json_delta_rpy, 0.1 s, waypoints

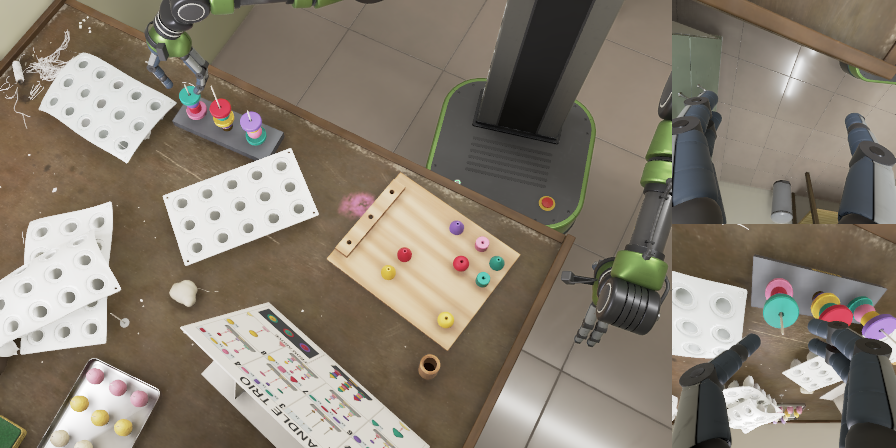R 396 -748 151, 22 8 -97, -13 99 5, 49, tips 0 -34 145, 12 33 147, -12 33 147. L 627 163 94, 0 0 -100, -100 0 0, 126, tips 0 75 145, 12 -74 147, -12 -74 147. Camera 1074 -136 1357, -35 -16 -92, -28 96 -6

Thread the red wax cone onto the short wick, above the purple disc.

{"right": {"position": {"x": 25.6, "y": 67.0, "z": 59.1}, "rotation": {"roll": 0.2, "pitch": 0.1, "yaw": 0.1}, "grip": 0.38, "thumb": {"thumb_x": 0.0, "thumb_y": 0.4, "thumb_z": 0.0}, "index": {"index_x": 0.0, "index_y": -1.0, "index_z": 0.0}, "middle": {"middle_x": 0.0, "middle_y": -0.8, "middle_z": 0.2}}, "left": {"position": {"x": -0.3, "y": 0.8, "z": 0.0}, "rotation": {"roll": -0.1, "pitch": 0.0, "yaw": -0.1}}}
